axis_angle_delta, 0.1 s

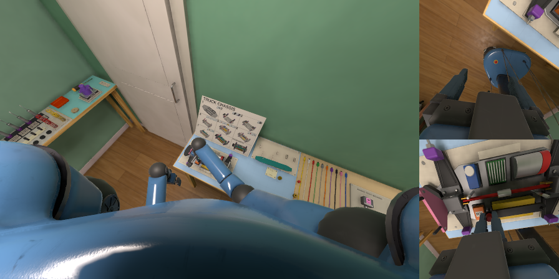R 413 98 880, 0 0 -100, -34 -94 0, 14. L 255 250 904, 0 0 -100, 0 -100 0, 94. Base. Camera 96 7 1727, 49 5 -87, 11 -99 0

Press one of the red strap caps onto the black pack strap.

right position: 0.0 0.0 -0.4; rotation: -0.41 -0.91 0.01 0.1; gripper: 0.0
left position: 0.0 0.0 0.0
base: 0.0 0.0 0.0
